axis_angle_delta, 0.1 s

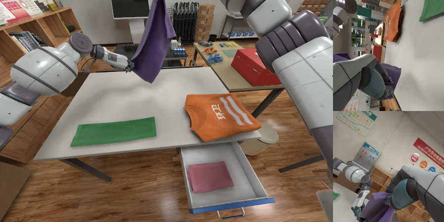R 884 -28 1326, 3 52 -85, 4 85 52, 0, tips 22 49 153, 29 68 155, 6 64 154. L 902 164 1001, 69 -20 -70, 28 96 0, 0, tips 22 -46 154, 30 -62 155, 5 -60 154. Base. Head -6 49. Camera 225 -8 1349, 66 -6 -75, -10 -100 0

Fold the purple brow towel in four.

right position: 0.3 -0.3 -0.3; rotation: 0.70 -0.07 0.71 0.7; thumb: 0.3 2.8 -1.2; index: 0.0 -1.8 -0.7; middle: 0.1 -0.8 -0.4
left position: 0.2 2.3 1.4; rotation: 0.07 0.70 0.71 1.4; thumb: 0.3 -2.9 -1.1; index: -0.2 1.8 -0.8; middle: 0.1 0.8 -0.4
base: 0.0 0.0 0.0
head: 0.0 0.1
